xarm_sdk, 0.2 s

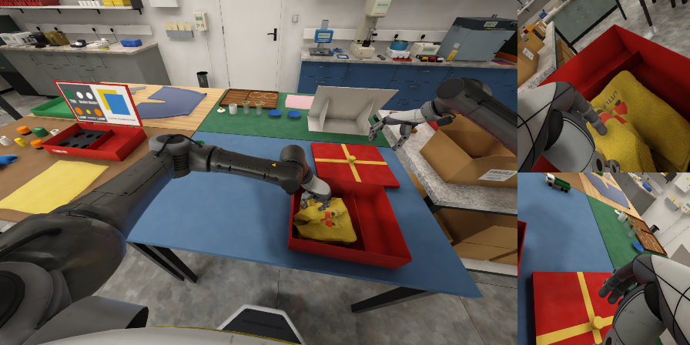R 748 -385 223, 0 0 -100, 62 79 0, 64, tips 12 11 134, 25 91 135, 6 91 135, -12 92 131. L 520 -139 67, 0 0 -100, 4 100 0, 22, tips 14 -24 134, 16 -77 135, 7 -47 80, -11 -44 71. Base. Head 9 46. Camera 137 10 625, 69 10 -72, 15 -99 0
right.set_servo_cartesian([747.6, -385.4, 222.9, -180.0, 0.0, 141.8])
right.set_gripper_position(524)
right.move_thumb(12.0, 10.6, 134.0)
right.move_index(25.0, 90.9, 135.3)
right.move_middle(6.5, 90.6, 135.0)
right.move_ring(-11.6, 91.5, 131.3)
left.set_servo_cartesian([519.8, -138.9, 66.8, 179.8, 0.0, 177.7])
left.set_gripper_position(178)
left.move_thumb(14.2, -24.2, 134.1)
left.move_index(16.2, -77.4, 135.4)
left.move_middle(6.7, -46.7, 80.1)
left.move_ring(-10.8, -43.6, 71.1)
base.move(0.0, 0.0, 0.0)
head.move(8.5, 45.8)

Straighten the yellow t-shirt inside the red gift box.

right.set_servo_cartesian([747.9, -385.6, 222.5, -180.0, 0.0, 141.8])
right.set_gripper_position(526)
right.move_thumb(12.5, 10.3, 134.0)
right.move_index(25.0, 91.1, 135.3)
right.move_middle(6.4, 90.1, 135.0)
right.move_ring(-11.5, 92.1, 131.2)
left.set_servo_cartesian([514.1, -138.4, 52.4, 180.0, 0.0, 177.7])
left.set_gripper_position(177)
left.move_thumb(14.4, -24.1, 134.1)
left.move_index(16.0, -77.4, 135.3)
left.move_middle(6.6, -46.7, 80.3)
left.move_ring(-10.8, -43.0, 71.1)
